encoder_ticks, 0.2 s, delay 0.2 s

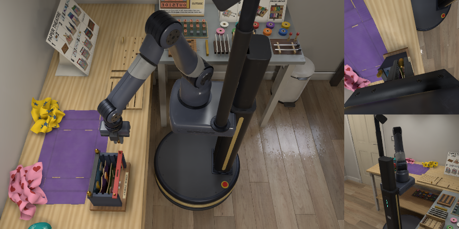R joints -44 33 94 -1 53 -49, 370 294 205, 1 -1 -100, -100 -5 -1, 15. Torso joints 579. Base. Camera 104 876 1293, 4 -56 -83, -100 -7 0
1549,2427,3115,2035,2646,1496,15,579,0,0,2048

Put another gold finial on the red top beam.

1509,2475,3067,2040,2644,1534,0,579,0,0,2048
